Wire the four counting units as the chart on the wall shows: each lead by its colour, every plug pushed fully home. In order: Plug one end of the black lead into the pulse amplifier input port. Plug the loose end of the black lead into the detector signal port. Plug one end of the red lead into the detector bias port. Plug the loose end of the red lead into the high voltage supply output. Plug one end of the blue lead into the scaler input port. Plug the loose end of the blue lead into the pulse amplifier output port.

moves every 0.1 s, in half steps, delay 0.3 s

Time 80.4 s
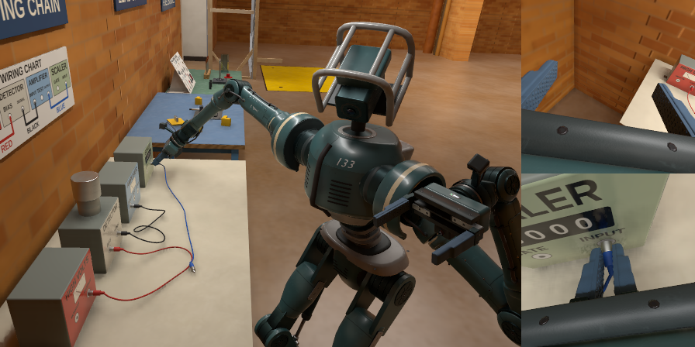C525 R397678636431572497495500600012e484590606 L560590381416524452451504587110e637644396

hold
hold
hold
hold
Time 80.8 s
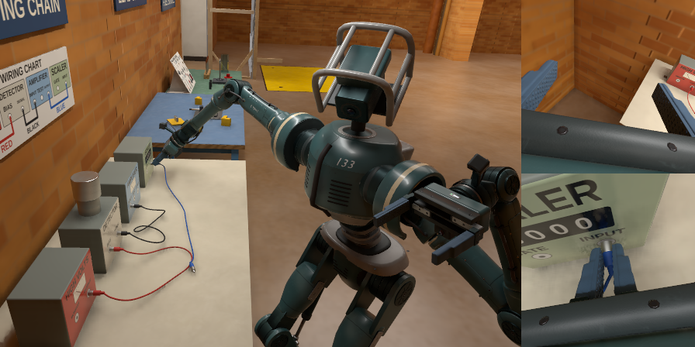C525 R397678636431572497495500600012e484590606 L560590381416524452451504587110e637644396

hold
hold
hold
hold
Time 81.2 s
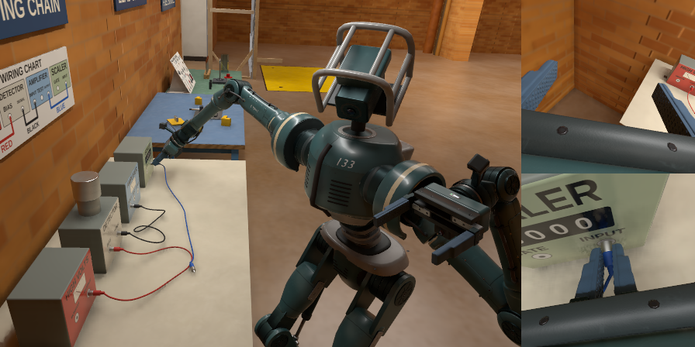C525 R397678636431572497495500600012e484590606 L560590381416524452451504587110e637644396

hold
hold
hold
R503500500500500500515
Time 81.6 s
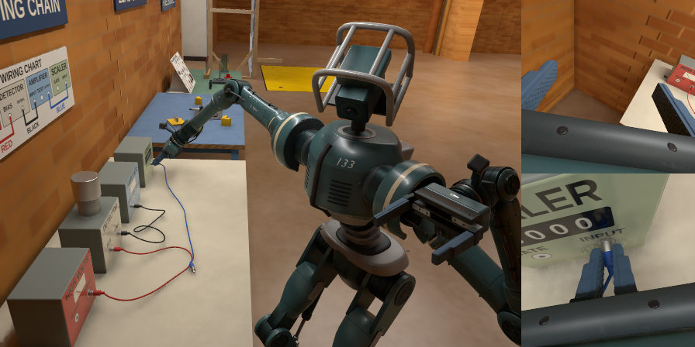C525 R397678636431572497495500600012e484590606 L560590381416524452451504587110e637644396

hold
hold
hold
R508488500
R523472500
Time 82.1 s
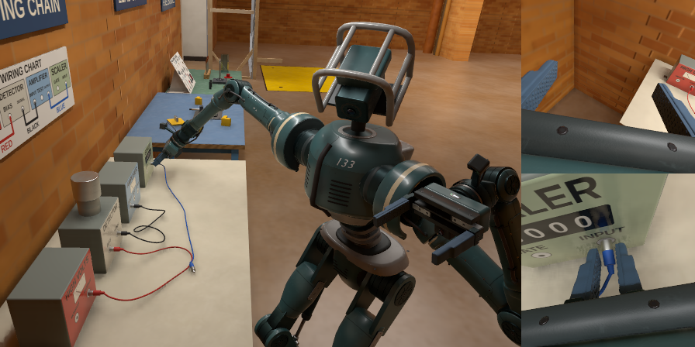C525 R397678636431572497495500600027e484590606 L560590381416524452451504587110e637644396

R540454495501498499500
R555444482501494499500
R557450461500486500500e547432496
R546472432499474499500e541452499
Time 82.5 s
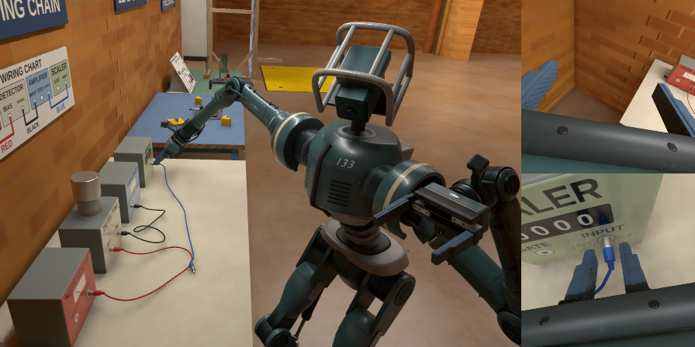C525 R401674636431572497495500600027e487583605 L560590381416524452451504587110e637644396

R534492412500466497500
R529500404501462499500
R529500398501460499500
R529500398501462499500
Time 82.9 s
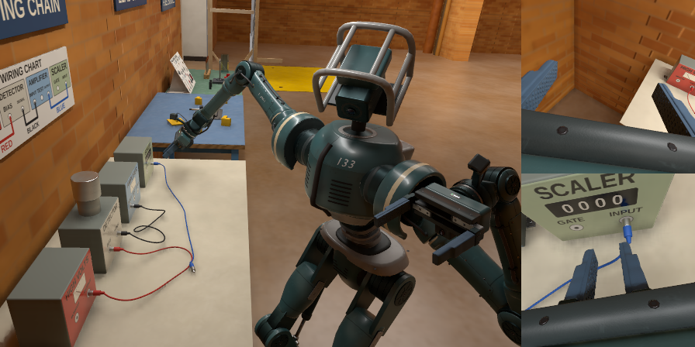C525 R412665625432572487482500598027e495572604 L560590381416524452451504587110e637644397

R529500398501462499500
R529500398499462499500
R530502400499462499500e501490493
R532502401501462499500e501492493
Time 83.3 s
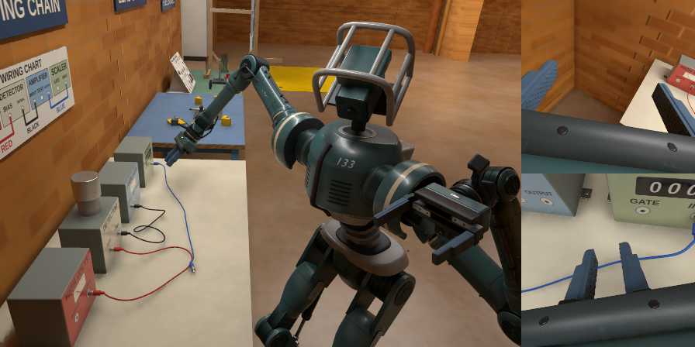C525 R418665603439573470455498589027e498567603 L560590381416524452451504587110e637644397

R532500401501462499500
R532500401501462499500
R530500403499464499500
R530500403499464499500
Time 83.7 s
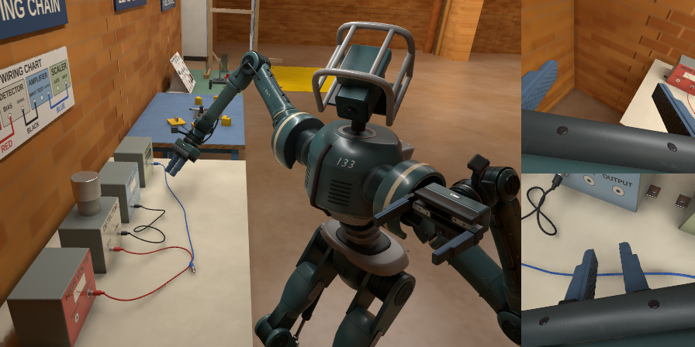C525 R425665581450574454431498573027e498565600 L560590381416524452451504587110e637644397

R532500401500462500500
R533500403501462499500e477496480
R532500404501462499500
R532500404500464500500
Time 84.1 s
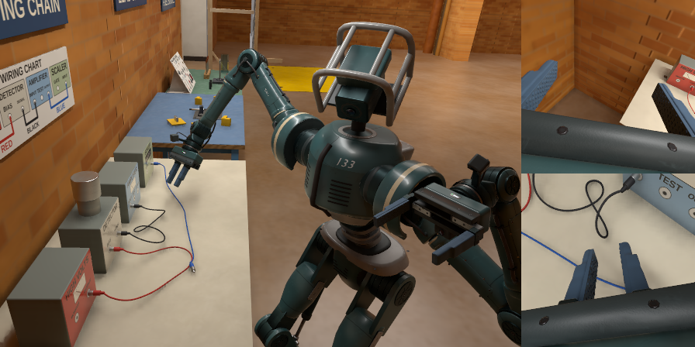C525 R432665560465574443414499551027e494563596 L560590381416524452451504587110e637644396

R533500403499464499500
R533500405500464497500
R534504407501462499500
R533508408500462500500e462510456
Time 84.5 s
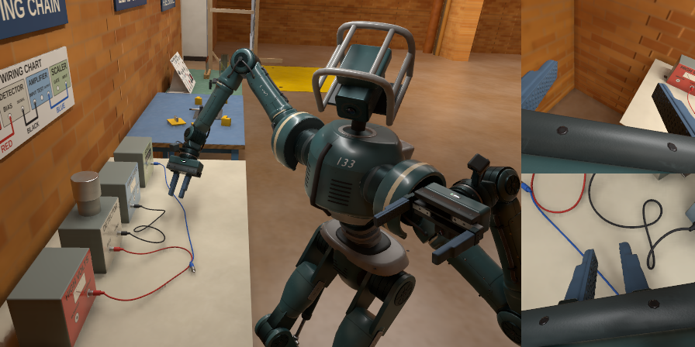C525 R439665538483575436403498525027e487563589 L560590381416524452451504587110e637644397

R532512410500464500500e459516453
R532516410500464500500e455518443
R530522411500464500500e454520436
R529526415500464500500e455526432
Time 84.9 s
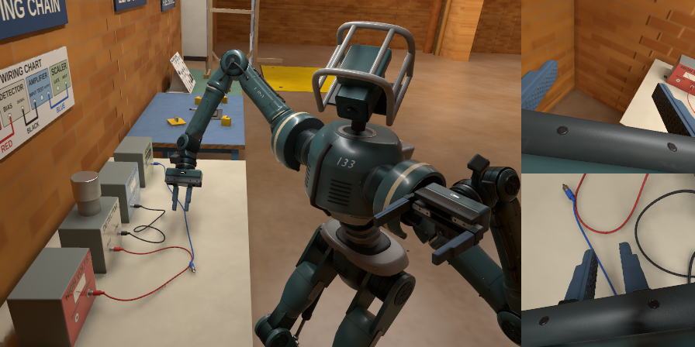C525 R447667516504575434400499493027e479564578 L560590381416524452451504587110e637644397

R526524427500468500500e465524436
R520520446499476499500
R511512469499486499500
R504506487
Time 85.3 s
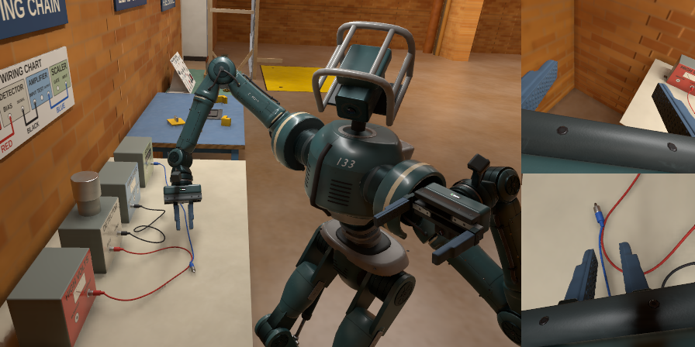C525 R453672499520576438405500469027e470569564 L560590381416524452451504587110e637644397

hold
hold
hold
hold
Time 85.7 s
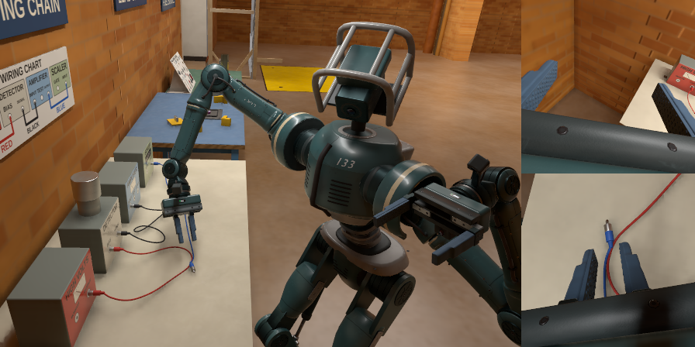C525 R455674493526575440408500461027e468571559 L560590381416524452451504587110e637644397

R503512489500502500492
R509524475
R513534465501502501500
R514538463501504501500
R511534472
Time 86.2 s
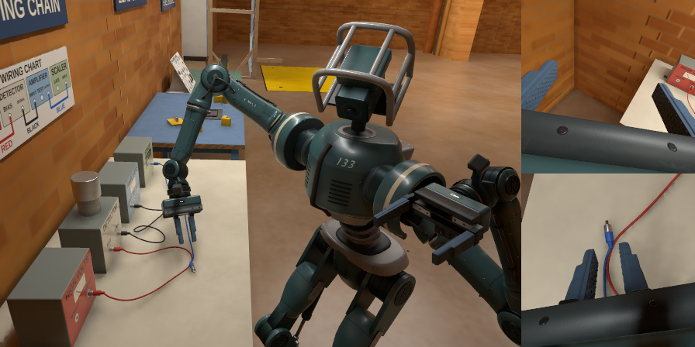C525 R456676491525575439408500462019e466573558 L560590381416524452451504587110e637644397

R507528482
R506526486
R504524490
R503514494
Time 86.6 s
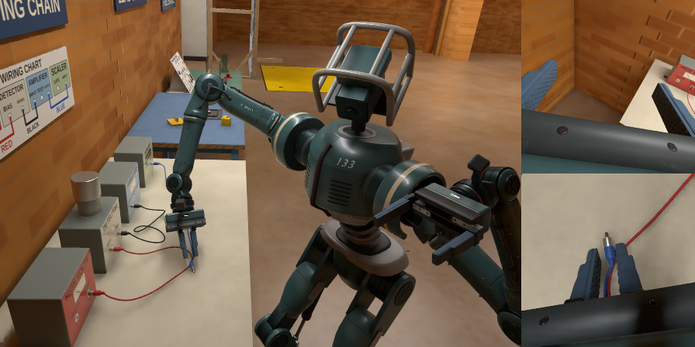C525 R458683485524576439407500463019e463579554 L560590381416524452451504587110e637644397

hold
hold
R499500501500502500481
hold
